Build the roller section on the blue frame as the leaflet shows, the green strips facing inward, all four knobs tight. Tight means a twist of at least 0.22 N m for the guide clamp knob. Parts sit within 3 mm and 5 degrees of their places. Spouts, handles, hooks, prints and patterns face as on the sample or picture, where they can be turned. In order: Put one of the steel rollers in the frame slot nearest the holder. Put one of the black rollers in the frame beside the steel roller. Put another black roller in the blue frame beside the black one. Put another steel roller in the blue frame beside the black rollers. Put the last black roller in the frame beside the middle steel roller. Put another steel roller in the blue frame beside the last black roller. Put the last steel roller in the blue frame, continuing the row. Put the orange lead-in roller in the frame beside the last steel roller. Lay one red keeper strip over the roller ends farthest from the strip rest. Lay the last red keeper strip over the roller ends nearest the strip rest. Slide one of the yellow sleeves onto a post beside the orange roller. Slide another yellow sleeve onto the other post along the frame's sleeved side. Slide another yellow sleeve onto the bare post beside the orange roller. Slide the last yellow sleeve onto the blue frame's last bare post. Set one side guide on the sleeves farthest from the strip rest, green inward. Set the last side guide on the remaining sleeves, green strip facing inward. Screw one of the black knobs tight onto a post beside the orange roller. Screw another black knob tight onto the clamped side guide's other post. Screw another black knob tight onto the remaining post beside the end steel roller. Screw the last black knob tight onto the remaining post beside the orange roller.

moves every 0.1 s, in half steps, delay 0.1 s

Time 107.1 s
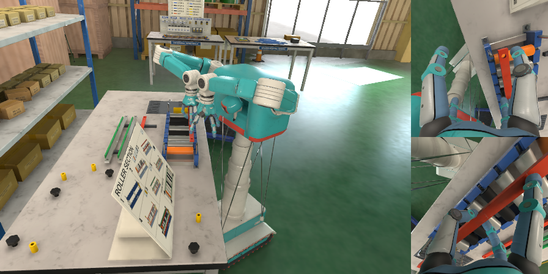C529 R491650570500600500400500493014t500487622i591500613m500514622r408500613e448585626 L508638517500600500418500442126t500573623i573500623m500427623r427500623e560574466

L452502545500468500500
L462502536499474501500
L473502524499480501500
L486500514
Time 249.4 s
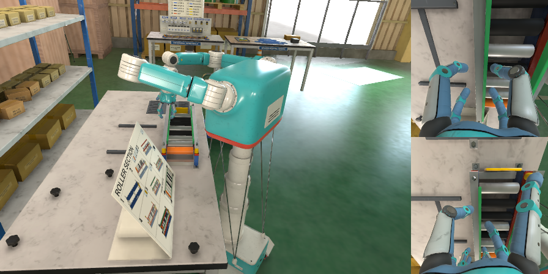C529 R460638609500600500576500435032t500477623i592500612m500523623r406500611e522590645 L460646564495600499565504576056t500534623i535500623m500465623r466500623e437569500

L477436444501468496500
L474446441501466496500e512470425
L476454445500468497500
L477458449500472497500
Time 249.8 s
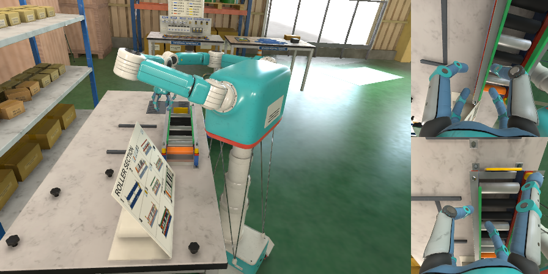C529 R460638609500600500576500435032t500477623i592500612m500523623r406500611e522590645 L455630553498600500545501589056t500534623i535500623m500465623r466500623e439561485

L483464460501478499500
L489474472501484499500
L494486483
L500494494499498499500
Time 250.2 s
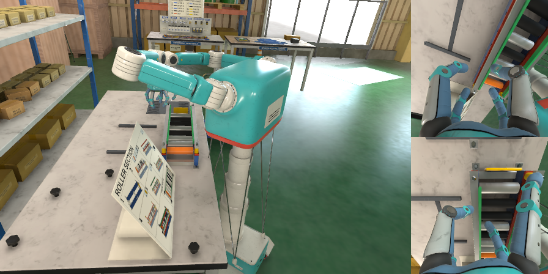C529 R460638609500600500576500435032t500477623i592500612m500523623r406500611e522590645 L451623545499600501531500595056t500534623i535500623m500465623r466500623e442559474

hold
hold
hold
hold
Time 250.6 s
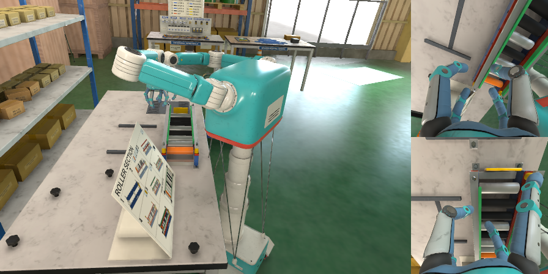C529 R460638609500600500576500435032t500477623i592500612m500523623r406500611e522590645 L451622544500600500529500596056t500534623i535500623m500465623r466500623e442558473

hold
L501500499
hold
L501498499
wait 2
B500500503
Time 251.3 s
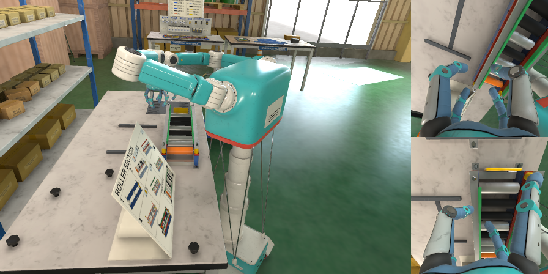C529 R460638609500600500576500435032t500477623i592500612m500523623r406500611e522590645 L451623544500600500529500596056t500534623i535500623m500465623r466500623e442559473

B500500511
B499500523
R501496496 B499500536
L503496494 B499502546
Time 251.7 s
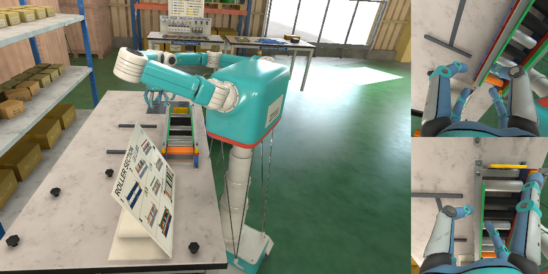C529 R458638605500600500578500438032t500477623i592500612m500523623r406500611e520590644 L451623540500600500525500597056t500534623i535500623m500465623r466500623e445559470

L500498497500498500500 B499503555
B498505564
L501498499 B498506571
R500498497 B498509575
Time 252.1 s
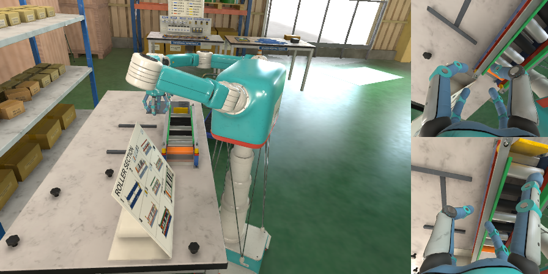C529 R450638589500600500588500452032t500477623i592500612m500523623r406500611e506590638 L455623523500600500507500600056t500534623i535500623m500465623r466500623e458559454

R500498497 B498512576
B497514576
B496517573
L500498500 B496520570
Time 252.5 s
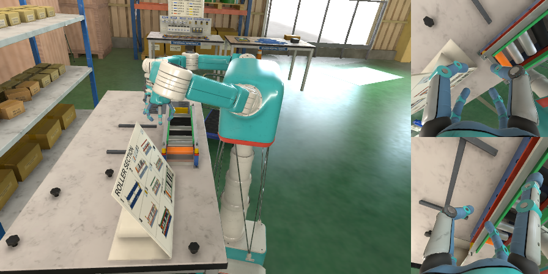C529 R443638567500600500596500471032t500477623i592500612m500523623r406500611e486590625 L462623503500600500487500599056t500534623i535500623m500465623r466500623e482559435

B496523565
B496525557
B495528548
B495530540
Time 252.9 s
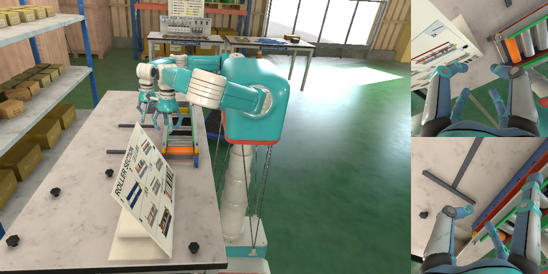C529 R441638543500600500600500492032t500477623i592500612m500523623r406500611e471590610 L473623485500600500465500594056t500534623i535500623m500465623r466500623e506559424

B495532535
B496533525
hold
R503496503 L503496503
